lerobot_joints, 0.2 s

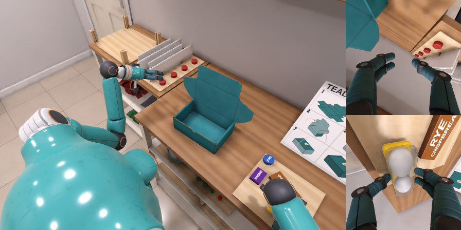R joints 44 87 -43 128 57 -87 63, 405 -410 913, 30 -33 -89, 93 -9 35, 49, tips 0 -35 145, 12 30 146, -12 32 147. L joints 39 5 37 127 27 -105 -82, 517 314 1030, 82 -24 -52, -5 88 -48, 36, tips 0 27 145, 12 -25 147, -12 -26 147. Torso joints 478. Base. Camera 35 -282 1646, 45 47 -76, 69 -72 -4
{"right_j1.pos": 43.7, "right_j2.pos": 86.9, "right_j3.pos": -43.0, "right_j4.pos": 127.8, "right_j5.pos": 56.9, "right_j6.pos": -86.8, "right_j7.pos": 63.4, "right_grip.pos": 39, "right_thumb_x.pos": 0.0, "right_thumb_y.pos": -35.1, "right_thumb_z.pos": 145.2, "right_index_x.pos": 11.5, "right_index_y.pos": 30.3, "right_index_z.pos": 146.4, "right_middle_x.pos": -11.5, "right_middle_y.pos": 32.0, "right_middle_z.pos": 146.5, "left_j1.pos": 38.7, "left_j2.pos": 4.6, "left_j3.pos": 37.1, "left_j4.pos": 127.3, "left_j5.pos": 27.2, "left_j6.pos": -104.9, "left_j7.pos": -82.0, "left_grip.pos": 28, "left_thumb_x.pos": 0.0, "left_thumb_y.pos": 27.0, "left_thumb_z.pos": 145.0, "left_index_x.pos": 11.5, "left_index_y.pos": -25.5, "left_index_z.pos": 146.8, "left_middle_x.pos": -11.5, "left_middle_y.pos": -26.1, "left_middle_z.pos": 146.6, "t1.pos": 477.8, "forward.pos": 0.0, "left.pos": 0.0, "turn_left.pos": 0.0}

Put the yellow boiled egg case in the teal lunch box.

{"right_j1.pos": 44.6, "right_j2.pos": 90.6, "right_j3.pos": -40.5, "right_j4.pos": 130.9, "right_j5.pos": 61.1, "right_j6.pos": -86.4, "right_j7.pos": 60.7, "right_grip.pos": 27, "right_thumb_x.pos": 0.0, "right_thumb_y.pos": -27.1, "right_thumb_z.pos": 143.4, "right_index_x.pos": 11.5, "right_index_y.pos": 23.6, "right_index_z.pos": 145.4, "right_middle_x.pos": -11.5, "right_middle_y.pos": 24.2, "right_middle_z.pos": 145.5, "left_j1.pos": 38.6, "left_j2.pos": 4.6, "left_j3.pos": 37.1, "left_j4.pos": 127.3, "left_j5.pos": 27.2, "left_j6.pos": -104.9, "left_j7.pos": -82.0, "left_grip.pos": 28, "left_thumb_x.pos": 0.0, "left_thumb_y.pos": 27.7, "left_thumb_z.pos": 145.0, "left_index_x.pos": 11.5, "left_index_y.pos": -25.5, "left_index_z.pos": 146.4, "left_middle_x.pos": -11.5, "left_middle_y.pos": -25.8, "left_middle_z.pos": 146.5, "t1.pos": 478.0, "forward.pos": -0.2, "left.pos": 0.2, "turn_left.pos": 0.0}
